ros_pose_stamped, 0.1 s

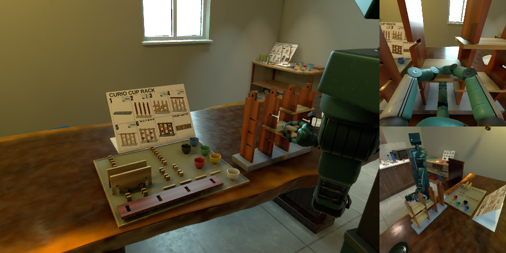R 572 -212 169, 97 23 -4, 19 -86 -48, 2, tips 0 -6 147, 6 3 148, -13 8 151. Base. Camera -318 462 605, 89 -24 -39, -25 -97 2
pose: {position: {x: 0.5723, y: -0.2119, z: 0.1685}, orientation: {x: -0.715, y: 0.093, z: -0.646, w: 0.248}}
gripper: {position: 0.0020}
thumb: {thumb_x: 0.0000, thumb_y: -0.0060, thumb_z: 0.1475}
index: {index_x: 0.0059, index_y: 0.0034, index_z: 0.1483}
middle: {middle_x: -0.0131, middle_y: 0.0076, middle_z: 0.1514}
base: {forward: 0.0000, left: 0.0000, turn_left: 0.000}

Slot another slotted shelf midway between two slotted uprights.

pose: {position: {x: 0.5774, y: -0.2106, z: 0.1684}, orientation: {x: -0.715, y: 0.094, z: -0.646, w: 0.248}}
gripper: {position: 0.0249}
thumb: {thumb_x: 0.0000, thumb_y: 0.0129, thumb_z: 0.1340}
index: {index_x: -0.0209, index_y: -0.0123, index_z: 0.1228}
middle: {middle_x: 0.0220, middle_y: -0.0125, middle_z: 0.1215}
base: {forward: 0.0002, left: 0.0000, turn_left: 0.000}
